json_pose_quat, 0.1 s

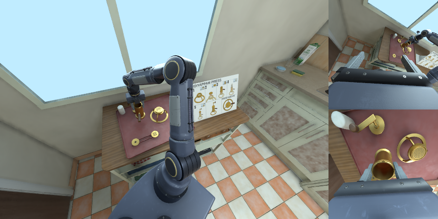R 502 -309 171, 0 1 -100, -45 -89 -1, 57. L 324 263 501, 58 -47 -66, -31 -88 36, 110. Base. Head -47 49. Camera 25 -58 733, 45 -48 -76, -73 -68 0
{"right": {"position": [0.502, -0.309, 0.171], "rotation": [0.003, -0.973, 0.231, -0.001], "gripper": 0.057}, "left": {"position": [0.324, 0.263, 0.501], "rotation": [0.227, 0.908, -0.083, 0.342], "gripper": 0.110}, "base": [0.000, 0.000, 0.000], "head": [-0.822, 0.856]}

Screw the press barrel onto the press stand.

{"right": {"position": [0.480, -0.357, 0.191], "rotation": [-0.001, -0.978, 0.209, 0.002], "gripper": 0.043}, "left": {"position": [0.325, 0.263, 0.500]}}
